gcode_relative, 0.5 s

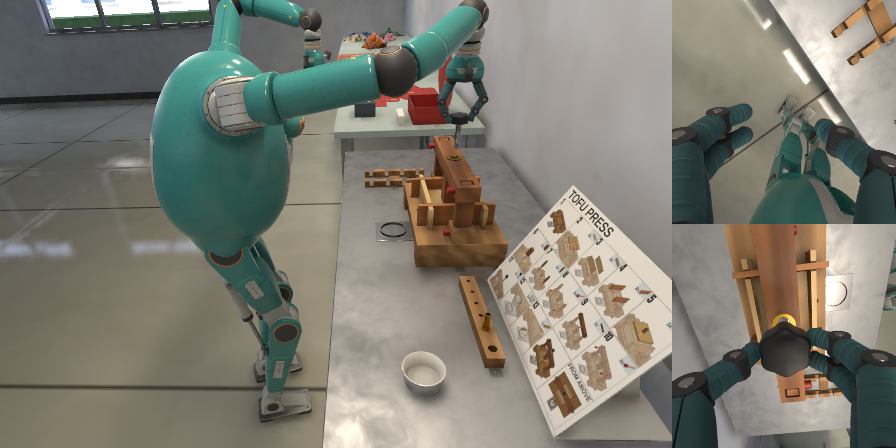R 571 -207 1098, 0 2 -100, -93 36 1, 38, tips 0 -28 145, 12 27 147, -12 27 146. L 310 331 1069, 0 1 -100, 51 -86 0, 56, tips 0 37 146, 12 -36 147, -12 -36 146. Base. Camera 0 -1159 1418, 20 84 -51, 96 -26 -5

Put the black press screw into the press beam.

T1 G91 G1 X4.2 Y12.5 Z-17.3 A-0.4 B-0.1 C2.6 S23.4
T2 G91 G1 X0.0 Y0.0 Z0.0 A0.0 B0.0 C0.0 S56.2
